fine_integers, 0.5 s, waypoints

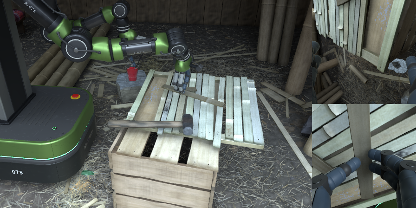R 681 -12 420, 1 0 -100, -45 -89 -1, 11, tips 0 -14 144, 12 14 146, -12 14 146. L 489 219 462, 69 -7 -72, -72 2 -69, 126, tips 0 75 145, 12 -74 147, -12 -74 147. Camera 682 -1107 1017, -9 85 -53, 99 11 1
68130,-1167,42036,-30522,7288,-129,1093,0,-1395,14435,1151,1418,14618,-1152,1398,14621,48881,21927,46184,-17492,18356,-7716,12610,0,7518,14543,1151,-7408,14653,-1152,-7408,14653

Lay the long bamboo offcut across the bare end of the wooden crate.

64582,-12887,44286,-30976,5061,-83,0,0,308,13612,1152,22,14022,-1151,5,14017,48874,21919,46178,-17492,18357,-7709,12610,0,7520,14542,1152,-7410,14652,-1151,-7410,14652
